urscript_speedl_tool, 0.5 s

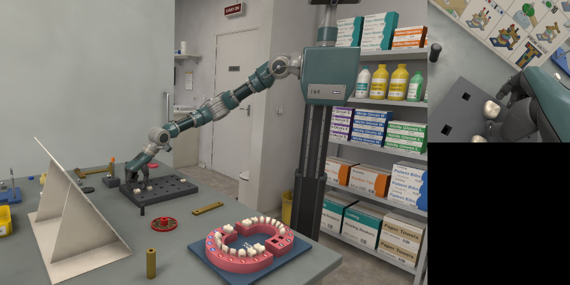R -286 410 1009, 0 100 -1, -77 -1 -64, 23, tips 15 20 125, 15 73 126, 6 43 74, -10 40 66, -21 39 60. Base. Camera 459, 1 21 98, 100 -4 0

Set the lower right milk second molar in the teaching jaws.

speedl(in_tool([-0.001, -0.001, 0.010, 0.00, -0.02, 0.00]), a=5)
rq_move(194)
set_thumb([0.000, 0.000, 0.000])
set_index([0.000, 0.000, 0.000])
set_middle([0.000, 0.000, 0.000])
set_ring([0.000, 0.000, 0.000])
set_little([0.000, 0.000, 0.000])
set_base([0.000, 0.000, 0.000])
